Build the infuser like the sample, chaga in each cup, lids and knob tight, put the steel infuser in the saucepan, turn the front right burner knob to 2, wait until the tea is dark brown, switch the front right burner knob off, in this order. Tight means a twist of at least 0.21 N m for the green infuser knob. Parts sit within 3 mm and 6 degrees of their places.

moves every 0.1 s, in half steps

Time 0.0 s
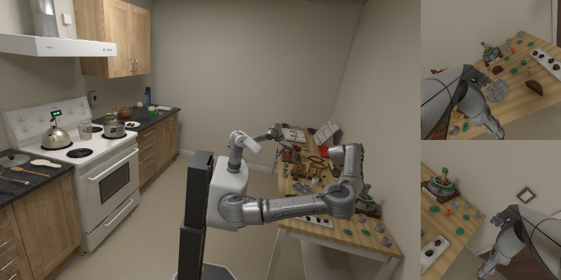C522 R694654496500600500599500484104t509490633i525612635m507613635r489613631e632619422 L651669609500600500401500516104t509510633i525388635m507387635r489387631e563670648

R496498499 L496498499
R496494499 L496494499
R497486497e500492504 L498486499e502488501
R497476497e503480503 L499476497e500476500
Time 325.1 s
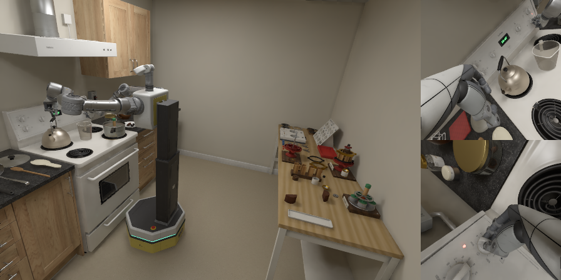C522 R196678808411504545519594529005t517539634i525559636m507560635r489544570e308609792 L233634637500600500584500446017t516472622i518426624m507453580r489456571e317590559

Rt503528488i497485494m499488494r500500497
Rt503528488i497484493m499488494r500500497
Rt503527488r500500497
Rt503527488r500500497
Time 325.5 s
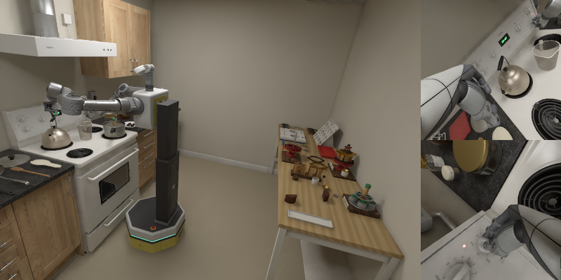C522 R196678808411504545519594528004t517539634i527558636m506560635r489544566e308609792 L233634637500600500584500446017t516472622i518426624m507453580r489456571e317590559

Rt503527488i495485494r500501497
Rt503527488r500501497
Rt503527488r500501497
R501496502492502502500t503527488
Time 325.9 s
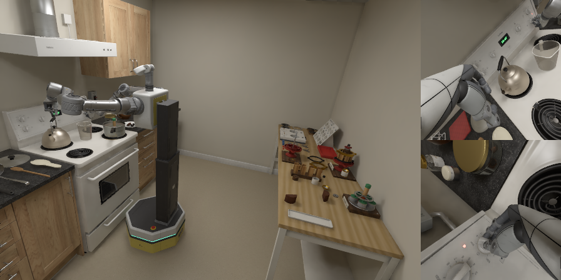C522 R196678808411504545519594528004t517539634i526558636m506560635r489545562e308609792 L233634637500600500584500446017t516472622i518426624m507453580r489456571e317590559

R501496502485504504500t503527488i496484493r500501498
R501496504489502505500t503527488
Rt503527488r500502499
Rt503527488
Rt503527488
Rt502521492i497489495m500491496
Rt501507498i499496499m500497499
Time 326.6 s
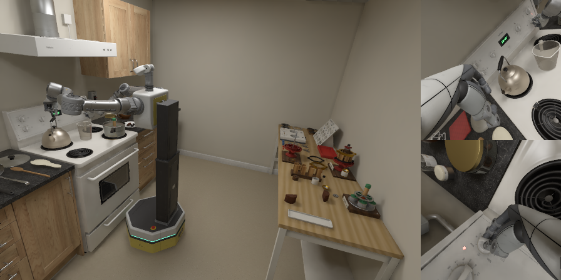C522 R196678808412505546517596522004t517539634i527558636m507560635r489547560e309608794 L233634636500600500584500446017t516472622i518426624m507453580r489456571e317590559

R499496502t500499500i500501500m500501500
hold
Ri500501500m500501500
Rt500499500m500501500
Rt500497500i500503500m500504501
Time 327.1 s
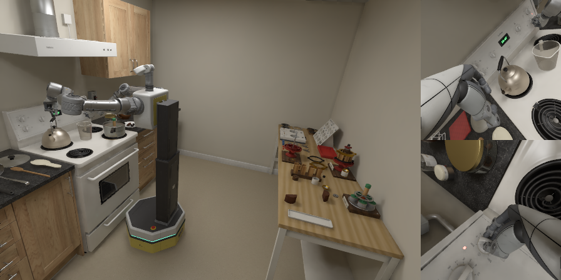C522 R196678808412505546517596521008t516536634i527561636m506561634r489547560e309609794 L233634637500600500584500446017t516472622i518426624m507453580r489456571e317590559

Rt499494500i500508499m500509501r500498503
Rt499491500i500514499m500514502r500499505
R502496501t498490500i499513500m500519502r500499506
R508498500t499494500i499508500m500518502r500499506
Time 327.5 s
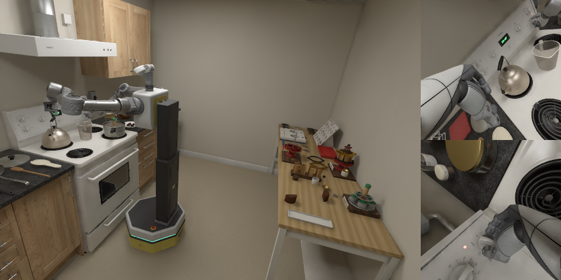C522 R196678808411505546517596521030t515528634i527573635m506573635r489546565e308608794 L233634636500600500584500446017t516472622i518426624m507453580r489456571e317590559

R534496488504500499500t500498500r500499505
R561494473506498498500m500497500r500498504
R566500463510498497500m501493500
R557510459512498497500
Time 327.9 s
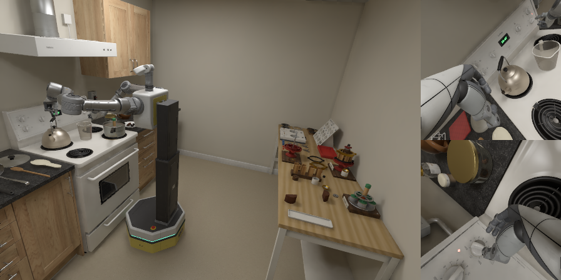C522 R207678802411504545518595527035t514526634i526576635m507577635r489543571e311603798 L233634637500600500584500446017t516472622i518426624m507453580r489456571e317589559

R532508472510498497500
Rm500499500
hold
hold
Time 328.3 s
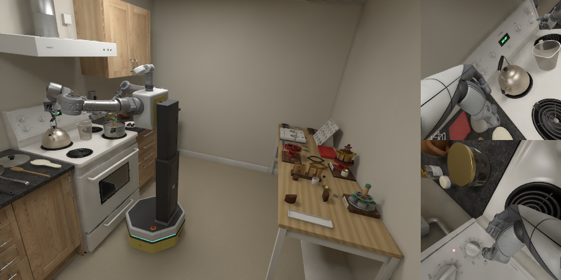C522 R209679799411504545519593530034t514526634i526576635m507576635r489543571e310603798 L233634637500600500584500446017t516472622i518426624m507453580r489456571e317590559

hold
hold
hold
hold
hold
